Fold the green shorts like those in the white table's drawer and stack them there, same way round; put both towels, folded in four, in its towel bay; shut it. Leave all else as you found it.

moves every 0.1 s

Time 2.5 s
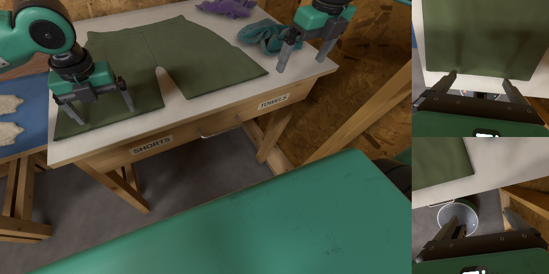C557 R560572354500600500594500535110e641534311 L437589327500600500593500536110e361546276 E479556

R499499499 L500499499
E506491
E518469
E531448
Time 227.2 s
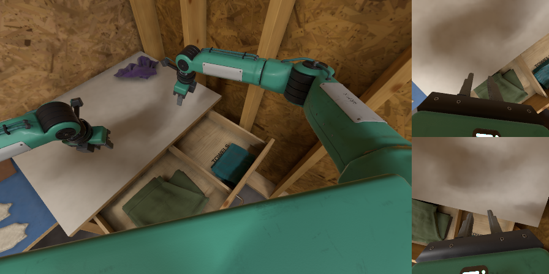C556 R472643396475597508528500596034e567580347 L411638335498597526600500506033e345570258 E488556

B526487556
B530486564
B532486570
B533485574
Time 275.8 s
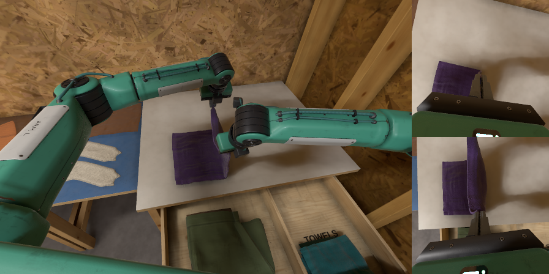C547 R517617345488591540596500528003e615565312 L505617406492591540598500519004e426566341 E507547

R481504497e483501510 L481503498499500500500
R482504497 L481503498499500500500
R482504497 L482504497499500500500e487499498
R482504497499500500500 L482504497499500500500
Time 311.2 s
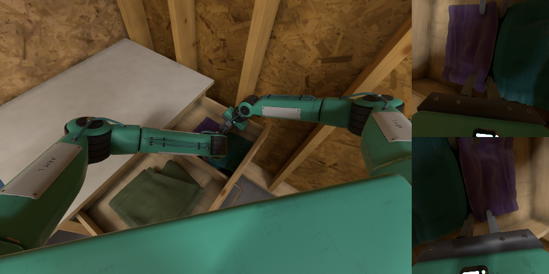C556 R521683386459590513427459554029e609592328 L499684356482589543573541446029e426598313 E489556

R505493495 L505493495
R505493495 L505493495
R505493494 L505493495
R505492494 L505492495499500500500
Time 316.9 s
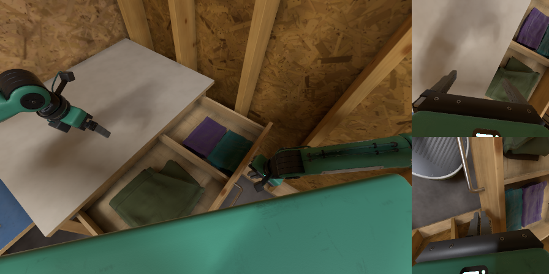C556 R543671321469593522425462555004e644580299 L407621340509597524593500464110e343561255 E489556

hold
hold
R496500501501500501500
R493500504
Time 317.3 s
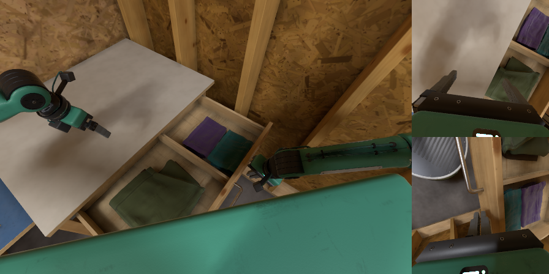C556 R542671322469592522426461555004e643580300 L407621340509597524593500464110e343561256 E489556

R491501505501500502500
R491501506502500502500
R492501505502500502500
R492500506
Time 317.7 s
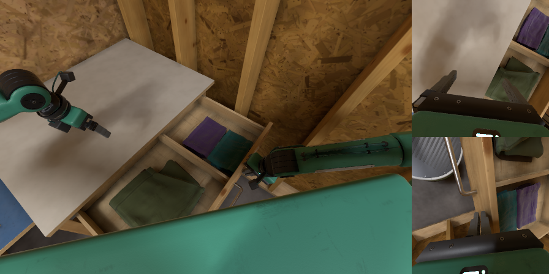C556 R538672324466591524427458554004e641583302 L408621340509597524593500464110e343561256 E489556

R490500507501500502500
R487501509502500502500
R482501513503500503500
R479502516
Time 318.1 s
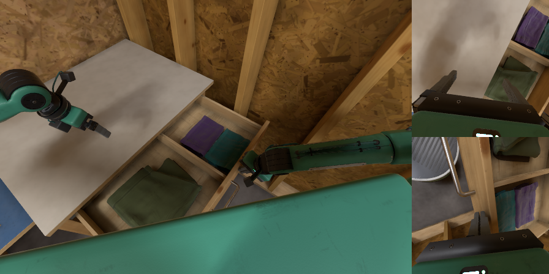C556 R534672328464590526428456554003e638585305 L407621341509597524593500464110e342561257 E489556

R476502518503499504500
R474503520504500505500
R473503520504500505500
R473504520504499505500
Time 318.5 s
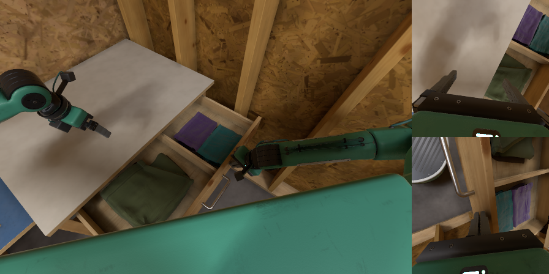C556 R525672335459587529431450552003e633589309 L407621341509597524593500464110e343561257 E489556

R472504521504499505500
R472505521503500504500
R472505521503500504500
R473505520503500504500
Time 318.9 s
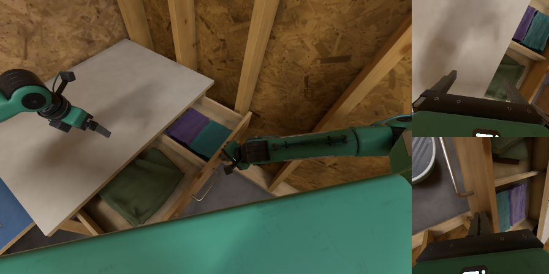C556 R515672342454582533434443549004e627594314 L407621341509597524593500464110e343561257 E489556

R473506520503500504500
R473506520503499504500
R474507519503499504500
R474507519503500504500e479511511
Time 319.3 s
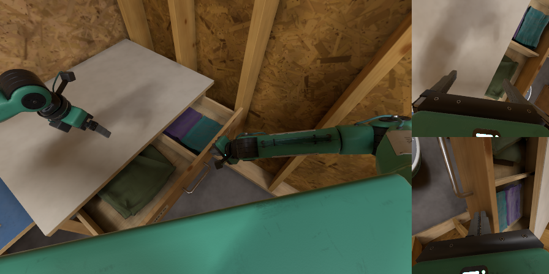C556 R505672349449577537438437546004e621598317 L407621341509597524593500464110e343561257 E489556

R473507520503500503500
R473507520503500503500
R473508520502500504500
R474508519502499504500
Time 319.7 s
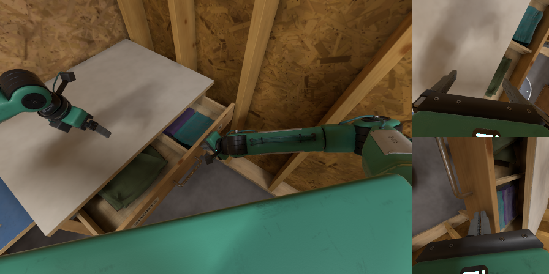C556 R495673357444572541442431543004e613603320 L407621341509597524593500464110e343561257 E489556

R475507518502499502500
R476507517501500502500
R475507518501500502500
R475507518501500501500
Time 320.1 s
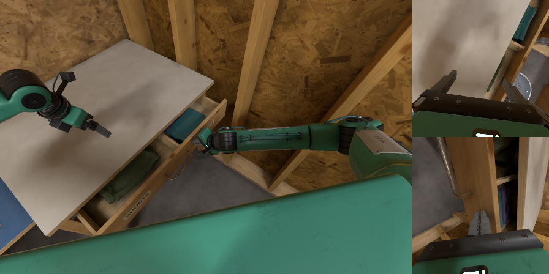C556 R486673363442569543445427541004e606606323 L407621341509597524593500464110e343561257 E489556

R475507517501500501500
R476508517501499502500
R476508517501499502500
R476508517501500501500
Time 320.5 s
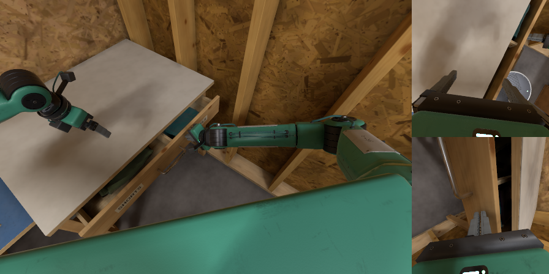C556 R477674370439565545447424539005e598609326 L407621341509597524593500464110e343561257 E489556

R476507517500500501500
R476508516500500501500
R481508513
R486507509
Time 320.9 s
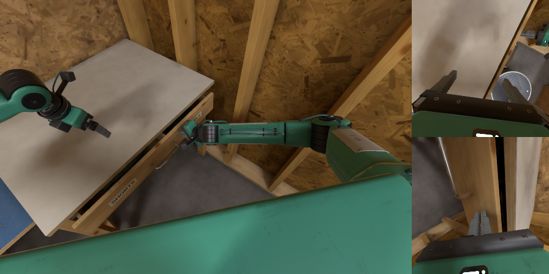C556 R470674375438563546449423538005e590611327 L407621340509597524593500464110e343561256 E489556

R488506508
R488506508
R487506509
R487506509
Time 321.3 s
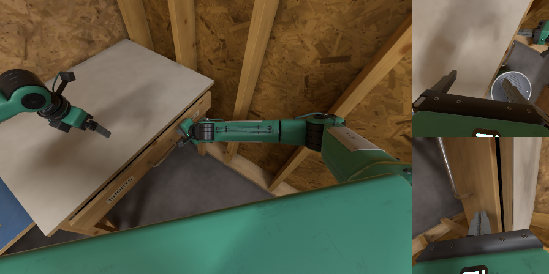C556 R466674378438563546449423538004e586610329 L407621341509597524593500464110e343561257 E489556

R488506508
R489506508
R491506506
hold
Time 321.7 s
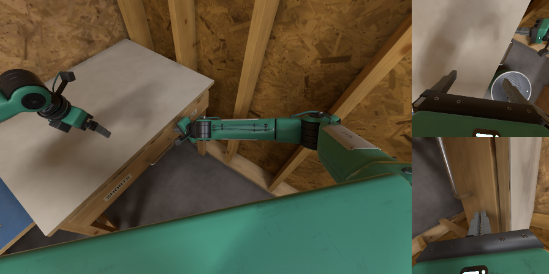C556 R464674379438563546449423538004e583610330 L407621340509597524593500464110e343561256 E489556

hold
R494506504
R492507505
R491507506
R491508506
